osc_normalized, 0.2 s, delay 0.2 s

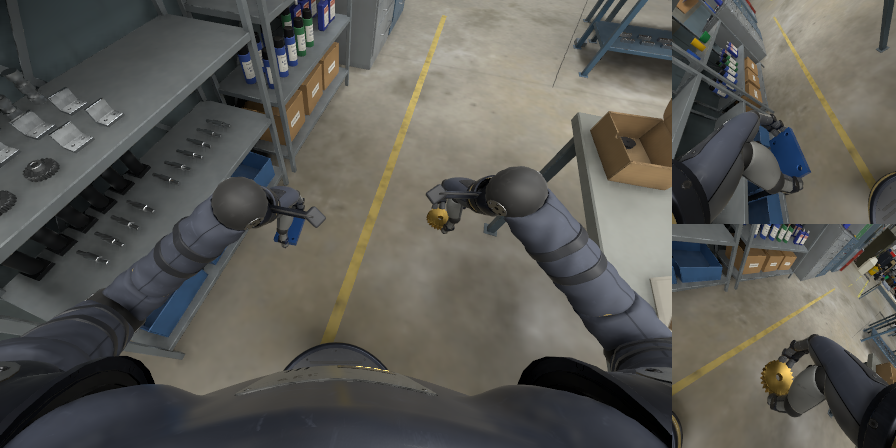R 442 -240 944, -7 0 -100, 100 0 -7, 49, tips 15 13 124, 24 78 126, 6 76 125, -10 43 56, -22 42 51. L 417 100 943, -7 2 -100, -98 21 7, 75, tips 15 -3 125, 23 -93 126, 7 -93 125, -10 -42 56, -22 -42 51. Base. Head 0 59. Camera 119 0 1440, 52 0 -85, 0 -100 0

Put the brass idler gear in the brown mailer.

[0.000, 0.000, 0.000, 0.000, 0.000, 0.000, 0.29, 0.000, 0.000, 0.000, 0.000, 0.000, 0.000, 0.000, 0.000, 0.000, 0.000, 0.000, 0.000, 0.000, 0.000, 0.000, 0.000, 0.000, 0.000, 0.000, 0.000, 0.000, -0.25, 0.000, 0.000, 0.000, 0.000, 0.000, 0.000, 0.000, 0.000, 0.000, 0.000, 0.000, 0.000, 0.000, 0.000, 0.000, 0.213, -0.002, -0.041, 0.000, 0.000]
